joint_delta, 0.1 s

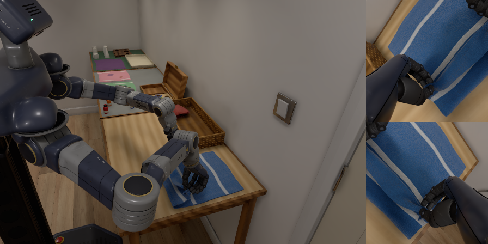R joints 49 84 -97 92 75 -69 31, 495 -208 837, -34 -8 -94, 91 23 -35, 3, tips 17 40 123, 21 58 125, 4 58 125, -12 53 122, -28 55 109. L joints 12 69 -77 79 54 -86 46, 498 -12 837, -34 10 -94, -90 26 35, 1, tips 17 -42 122, 21 -58 125, 5 -57 124, -13 -53 122, -28 -55 109. Torso joints 516. Base. Camera 212 -812 1507, 33 80 -50, 93 -36 4

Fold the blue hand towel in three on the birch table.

R491478489474468529499497t500516494i500489496m501496498r500500500l500501500 L498486494471478539483499t500488494i499510496m500504498r500500500l500500500 B500500500
